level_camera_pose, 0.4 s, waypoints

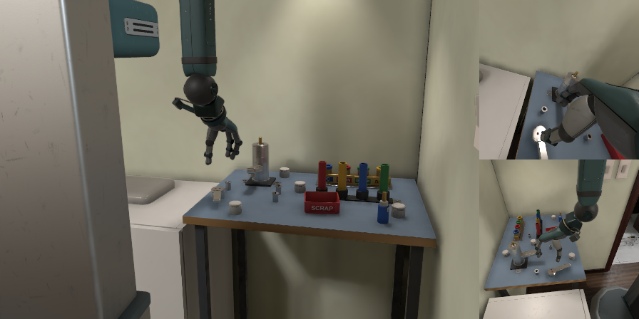R -62 265 1108, -17 97 18, 67 -2 74, 65, tips 15 7 125, 21 87 126, 4 87 125. Base. Camera 1231, -1 24 97, 100 3 0
R485566527483597518567498574065t500500500i500500500m500500500 B500500500

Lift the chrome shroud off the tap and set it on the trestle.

R497554540490599510559498581066t500499500i500501500
